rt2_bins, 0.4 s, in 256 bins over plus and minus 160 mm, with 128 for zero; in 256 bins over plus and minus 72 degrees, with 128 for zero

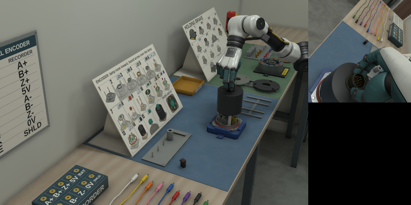R 468 -292 189, -2 1 -100, 64 77 -1, 23, tips 14 29 124, 24 66 125, 7 67 125, -10 43 56, -22 42 51. Base. Camera 1015 934 797, -18 -87 -46, -98 20 0

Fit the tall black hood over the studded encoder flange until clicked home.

0 128 128 99 128 128 128 234 129 128 128 128 128 128 128 128 127 128 128 128 128 128 128 128 128 128
